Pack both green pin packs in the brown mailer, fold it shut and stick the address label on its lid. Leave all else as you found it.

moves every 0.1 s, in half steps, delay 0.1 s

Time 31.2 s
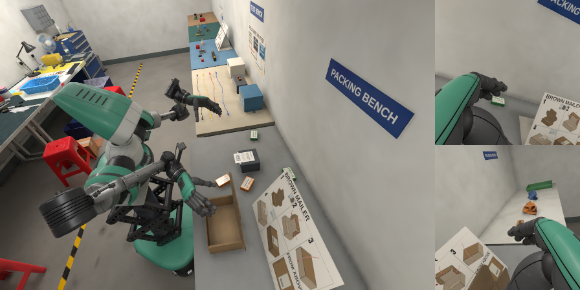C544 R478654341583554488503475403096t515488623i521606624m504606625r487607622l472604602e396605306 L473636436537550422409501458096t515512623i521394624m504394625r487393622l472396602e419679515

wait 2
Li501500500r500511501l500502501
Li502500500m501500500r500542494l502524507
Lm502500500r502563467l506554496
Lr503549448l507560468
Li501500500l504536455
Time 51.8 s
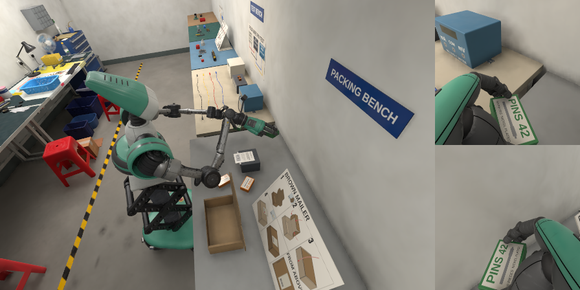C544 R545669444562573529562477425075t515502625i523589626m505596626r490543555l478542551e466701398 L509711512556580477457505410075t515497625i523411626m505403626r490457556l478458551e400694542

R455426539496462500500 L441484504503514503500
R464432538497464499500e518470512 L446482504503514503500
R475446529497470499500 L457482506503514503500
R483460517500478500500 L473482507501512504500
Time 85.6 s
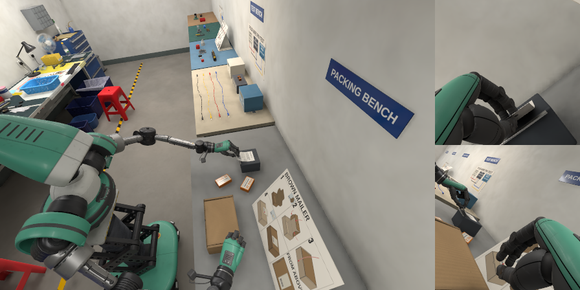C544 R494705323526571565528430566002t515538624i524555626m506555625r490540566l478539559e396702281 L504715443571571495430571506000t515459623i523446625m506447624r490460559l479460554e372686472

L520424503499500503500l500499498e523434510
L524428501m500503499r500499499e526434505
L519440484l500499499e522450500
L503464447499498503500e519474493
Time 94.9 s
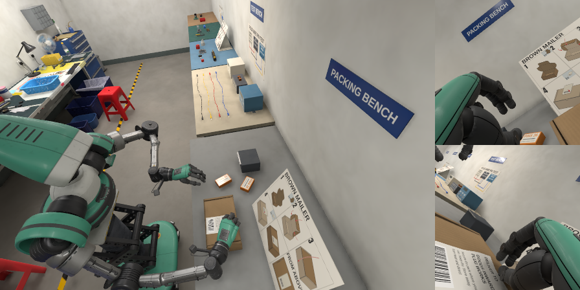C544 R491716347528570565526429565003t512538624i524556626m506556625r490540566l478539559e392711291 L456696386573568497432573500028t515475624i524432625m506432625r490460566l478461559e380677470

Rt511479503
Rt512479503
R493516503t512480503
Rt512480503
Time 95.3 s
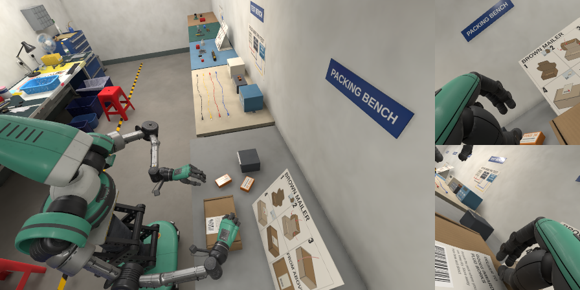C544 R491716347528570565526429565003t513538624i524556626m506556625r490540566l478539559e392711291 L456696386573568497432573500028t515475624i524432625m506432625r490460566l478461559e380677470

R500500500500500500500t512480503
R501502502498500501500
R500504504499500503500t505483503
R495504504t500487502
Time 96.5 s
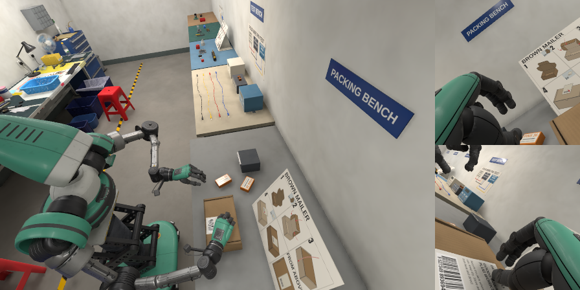C544 R485715347528571565527429565011t518530627i524556626m506556625r490540566l478539559e387713289 L456696386573568497432573500028t515475624i524432625m506432625r490460566l478461559e380677470

Rt497506499
Rt498505499
R500502500
R500508500t500502499
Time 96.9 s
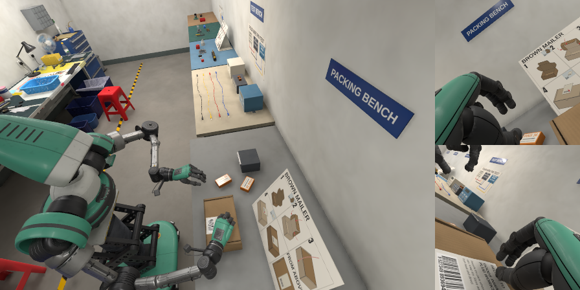C544 R485715347528571565527429565005t515536625i524556626m506556625r490540566l478539559e387714289 L457696386573568497432573500028t515475624i524432625m506432625r490460566l478461559e380677470

R500510500
R500508500
R504506500
R509504501
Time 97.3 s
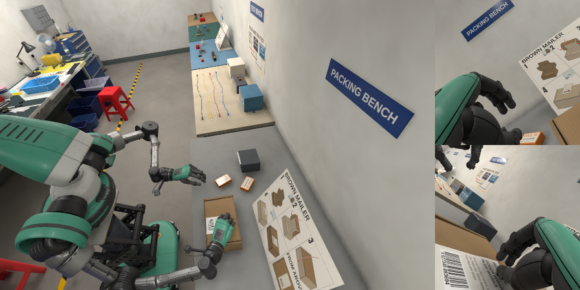C544 R485716347528571565527429565003t515538624i524556626m506556625r490540566l478539559e387714289 L457696386573568497432573500028t515475624i524432625m506432625r490460566l478461559e380677470

R512502502
R514502503
R513504501
R513502501
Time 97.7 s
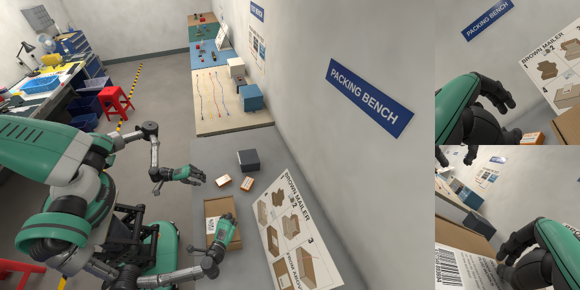C544 R488717347527571565527429565002t515539624i524556626m506556625r490540566l478539559e389713290 L456696386573568497432573500028t515475624i524432625m506432625r490460566l478461559e380677470

Rt499497501
hold
R500502500t499496501
hold
R499504498t499495501
R497506493
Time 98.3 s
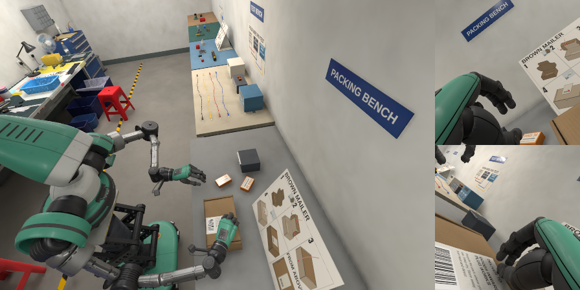C544 R489717347528571565527429565000t516540624i524556626m506556625r490540566l478539559e391712291 L456696386573568497432573500028t515475624i524432625m506432625r490460566l478461559e380677470

R490510487t498494501
R464510486t498493502
R438508490t499491502
R422508492t500489503
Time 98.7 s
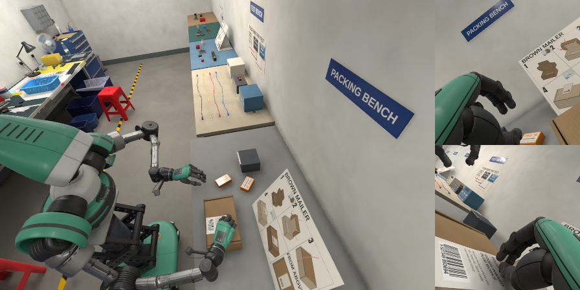C544 R483718345528570565527429565000t513543623i524556626m506556625r490540566l478539559e384715288 L457696386573568497432573500028t515475624i524432625m506432625r490460566l478461559e380677470

R420508493t501488503
R420508493t502488503
R425508491t502487504
R453508474t502487504
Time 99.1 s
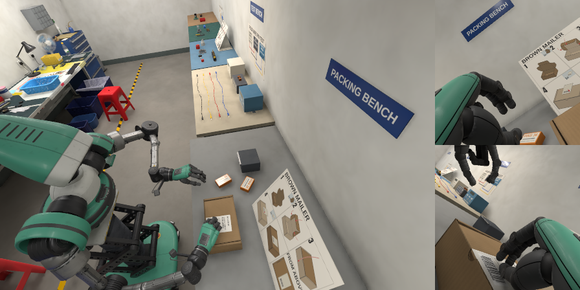C544 R467718343528570565527429565000t513542623i524556626m506556625r490540566l478539559e370721282 L456696386573568497432573500028t515475624i524432625m506432625r490460566l478461559e380677470

R489508457t503486504
R530506467t502485503
R562506488t500484503
R579506503t496483503
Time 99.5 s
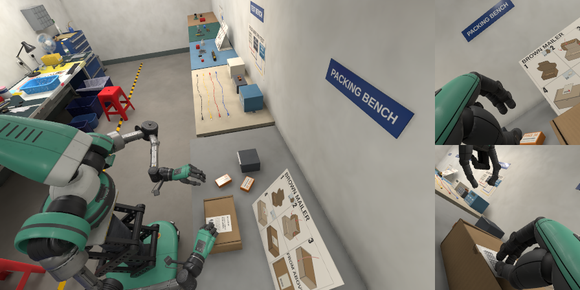C544 R469718338528570566527429565000t520541624i524556626m506556625r490540566l478539559e370720281 L456696386573568497432573500028t515475624i524432625m506432625r490460566l478461559e380677470

R582508506t493484503
R581508509t492483503
R576508513t490483503
R549508530t489483503
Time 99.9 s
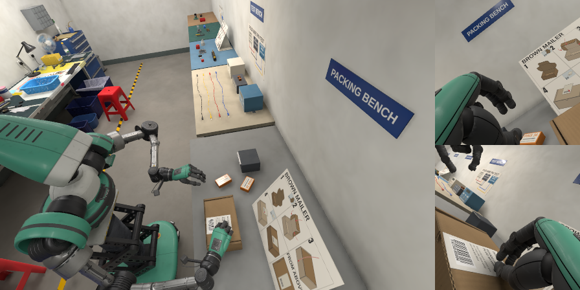C544 R484717339527570566527429565001t520540624i524556626m506556625r490540566l478539559e384714285 L456696386573568497432573500028t515475624i524432625m506432625r490460566l478461559e380678470

R519510548t489483503
R501512562t491483502
R490512562
R467512541t499484502
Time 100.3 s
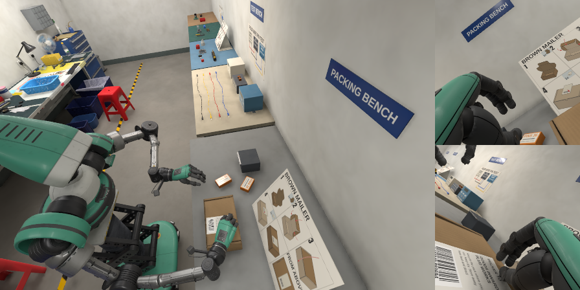C544 R488716349528570565527429565004t508537624i524556626m506556625r490540566l478539559e390713291 L456696386573568497432573500028t515475624i524432625m506432625r490460566l478461559e380678470

R438514516t502485503
R421512501
R416510495t506486504
R418510494t508486504
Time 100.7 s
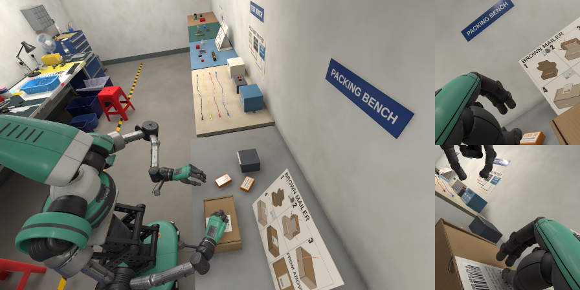C544 R477717351529571565527429565004t506537623i524556626m506556625r490540566l478539559e381718289 L457696386573568497432573500028t515475624i524432625m506432625r490460566l478461559e380678470

R423510496t510487503
R450508498t511487503
R478508500t510487503
Rt507488502
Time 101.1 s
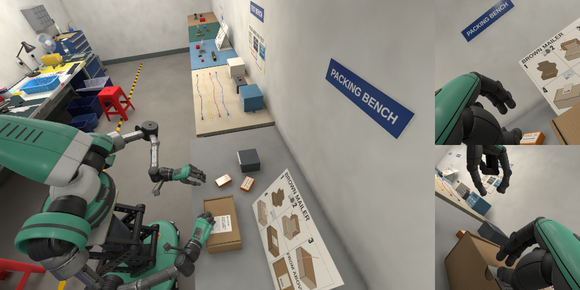C544 R464717349528570565527429565005t515536625i524556626m506556625r490540566l478539559e368722284 L456696386573568497432573500028t515475624i524432625m506432625r490460566l478461559e380677470

Rt505489502
R500498500500500500500t505486502i500503500m500503500
R498490501501500502500t504480501i500509499m500508500
R497482499t502473500i500514500m500513500
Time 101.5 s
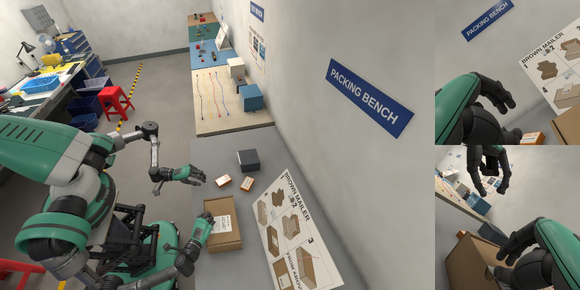C544 R464716349528570565527429565010t519533625i524557625m506558625r490540566l478539559e369722284 L456696386573568497432573500028t515475624i524432625m506432625r490460566l478461559e380678470

R497468488499500503500t500474499i500513500m500513500
R497452471498502501500t498479498
R493448440498506501500t497487498
R489454418500508500500t496506500
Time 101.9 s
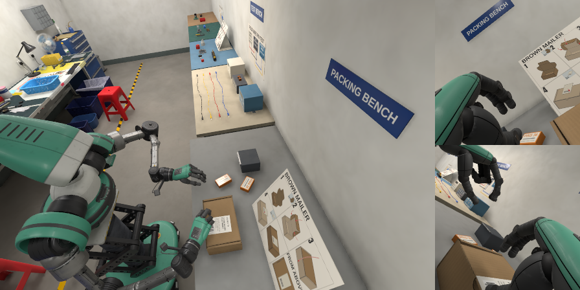C544 R463708344529571564529430565052t519505624i524572625m506572625r490540566l478539559e369720280 L457696386573568497432573500028t515475624i524432625m506432625r490460566l478461559e380677470

R490464405498512501500t497515501
R493470402499516503500t498515500
R494474403499518503500t499509500
R495476405499520503500
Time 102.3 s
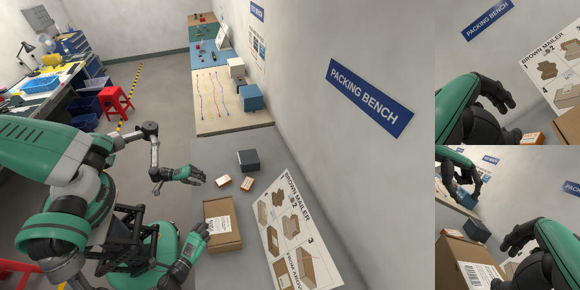C544 R462702326534572561535430563038t516519624i524572625m506572625r490540566l478539559e365718273 L457696386573568497432573500028t515475624i524432625m506432625r490460566l478461559e380677470

R495478422498520501500
R495482444498516501500
R497490471
hold
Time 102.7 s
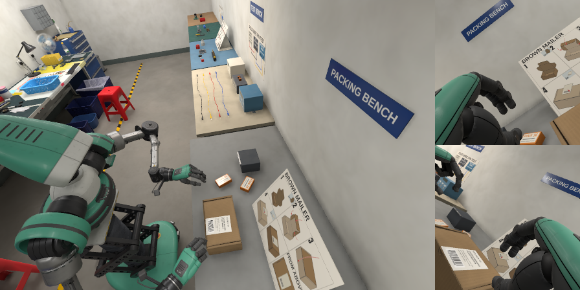C544 R461697311540573556543431558036t515521625i524572625m506572625r490540566l478539559e359716268 L456696386573568497432573500028t515475624i524432625m506432625r490460566l478461559e380677470

R502500499500500500500
R501500502
hold
hold
